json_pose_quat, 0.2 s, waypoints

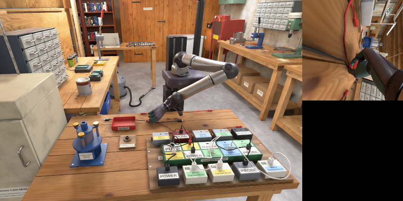R 296 -273 15, -40 -65 -64, 86 -52 0, 2, tips 15 34 124, 16 57 125, 7 44 68, -10 40 60, -21 40 54. Base. Camera 1284 -422 670, -88 14 -45, 16 99 -1
{"arm": {"position": [0.296, -0.273, 0.015], "rotation": [0.207, 0.789, 0.447, -0.367], "gripper": 0.002, "thumb": [0.015, 0.034, 0.124], "index": [0.016, 0.057, 0.125], "middle": [0.007, 0.044, 0.068], "ring": [-0.010, 0.040, 0.060], "little": [-0.021, 0.040, 0.054]}, "base": [0.000, 0.000, 0.000]}

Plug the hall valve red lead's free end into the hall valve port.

{"arm": {"position": [0.298, -0.273, 0.032], "rotation": [0.206, 0.795, 0.447, -0.356], "gripper": 0.000, "thumb": [0.016, 0.048, 0.119], "index": [0.018, 0.044, 0.120], "middle": [0.007, 0.044, 0.065], "ring": [-0.010, 0.041, 0.057], "little": [-0.021, 0.040, 0.052]}}
